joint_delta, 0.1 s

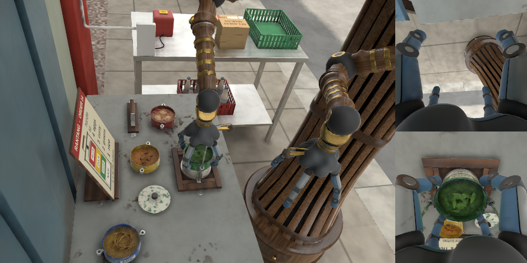R joints 66 75 -126 102 64 -60 42, 550 -381 93, 0 0 -100, 99 12 0, 122, tips 0 -73 179, 71 -1 179, 1 69 179, -70 -1 179. L joints -93 53 95 118 -54 -103 68, 497 7 248, 0 0 -100, 0 -100 0, 195, tips 0 110 179, 110 0 179, 0 -110 179, -110 0 179. Torso joints 520. Base. Camera 1233 43 1032, -59 -39 -71, -64 75 13

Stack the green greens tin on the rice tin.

R507515512522509486504528t500486500i515501500m499517500r484501500 B500500500
